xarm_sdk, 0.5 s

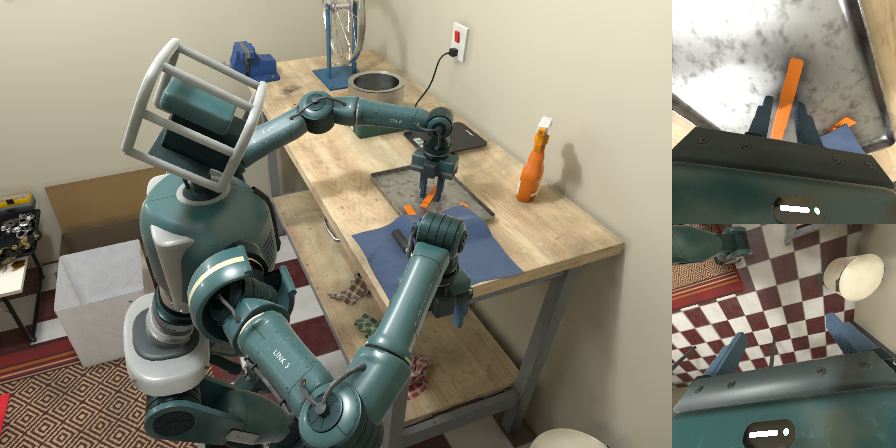R 337 -353 975, 0 0 -100, 100 -1 0, 110. L 606 111 896, 0 0 -100, 66 -75 0, 31. Base. Camera 0 -842 1647, 26 75 -61, 94 -34 -1
right.set_servo_cartesian([337.4, -353.4, 975.1, 179.8, 0.0, 89.3])
right.set_gripper_position(850)
left.set_servo_cartesian([605.6, 110.6, 896.0, -179.7, 0.1, 41.7])
left.set_gripper_position(238)
base.move(0.0, 0.0, 0.0)

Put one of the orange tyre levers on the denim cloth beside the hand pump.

right.set_servo_cartesian([337.4, -353.3, 975.0, 179.9, 0.0, 89.3])
left.set_servo_cartesian([605.6, 110.6, 894.0, -179.8, 0.0, 41.2])
left.set_gripper_position(215)
